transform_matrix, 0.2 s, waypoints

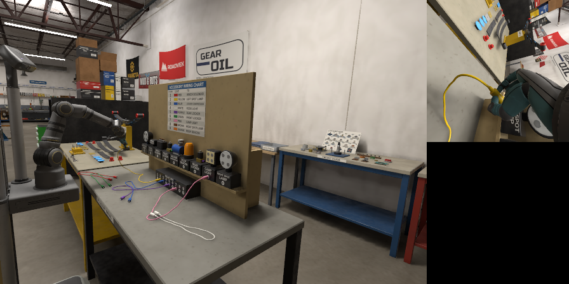R 527 190 1075, 38 -6 -92, 34 94 8, 3, tips 15 28 90, 15 49 92, 5 37 53. Base. Camera -23 -1434 1383, 64 76 -15, 77 -64 4
matrix: -0.863 0.336 0.377 0.527 0.340 0.939 -0.059 0.190 -0.374 0.077 -0.924 1.075; gripper: 0.003; thumb: 0.015 0.028 0.090; index: 0.015 0.049 0.092; middle: 0.005 0.037 0.053
base: 0.000 0.000 0.000

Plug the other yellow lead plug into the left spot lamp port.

matrix: -0.924 0.047 0.379 0.552 0.082 0.994 0.075 0.206 -0.373 0.101 -0.922 1.065; gripper: 0.000; thumb: 0.017 0.043 0.082; index: 0.019 0.034 0.082; middle: 0.006 0.037 0.053
